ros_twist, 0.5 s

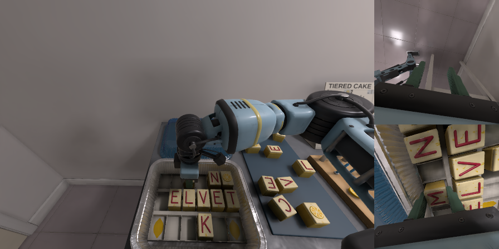R 439 -64 45, 0 0 -100, -98 20 0, 42. L 354 382 159, 1 -1 -100, 98 -19 1, 50. Base. Head -10 38. Camera 220 -16 455, 77 -14 -62, -18 -98 0

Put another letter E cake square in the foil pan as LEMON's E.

right_twist: {linear: {x: 0.000, y: 0.000, z: 0.002}, angular: {x: 0.00, y: 0.00, z: 0.00}}
right_gripper: {position: 0.055}
left_twist: {linear: {x: 0.000, y: 0.000, z: 0.000}, angular: {x: 0.00, y: 0.00, z: 0.00}}
left_gripper: {position: 0.050}
cmd_vel: {linear: {x: 0.000, y: 0.000}, angular: {z: 0.000}}
head: {pan: 0.00, tilt: 0.00}
